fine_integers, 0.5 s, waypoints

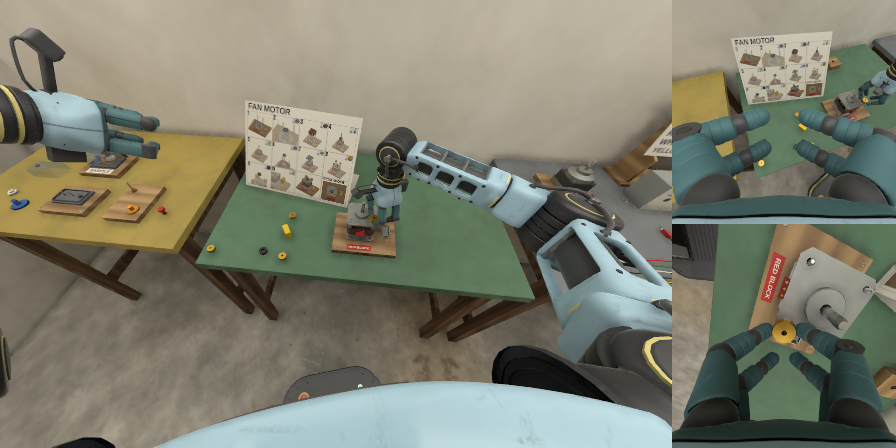R 504 -206 949, 0 -1 -100, 99 10 0, 21, tips 19 -18 131, 19 19 131, -19 14 130, -19 -13 130. L 523 225 1237, 67 -47 -57, -58 -82 0, 24, tips 19 20 109, 19 -20 109, -19 -20 109, -19 20 109. Base. Camera 128 -12 1442, 60 -11 -79, -17 -99 0
50389,-20629,94878,21031,23311,-84,2135,1857,-1840,13143,1857,1915,13137,-1857,1393,13000,-1857,-1339,13010,52325,22470,123725,24390,-7739,12753,2391,1857,2016,10897,1857,-1995,10924,-1857,-2037,10886,-1857,2048,10879,0,0,0

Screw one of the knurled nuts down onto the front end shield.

50403,-20674,93655,21030,23312,-64,559,1857,-1526,13035,1857,1269,12942,-1857,1262,12986,-1857,-1367,13022,52325,22465,123725,24401,-7739,12732,2391,1857,2044,10889,1857,-2003,10915,-1857,-2011,10873,-1857,2055,10869,16,-19,0
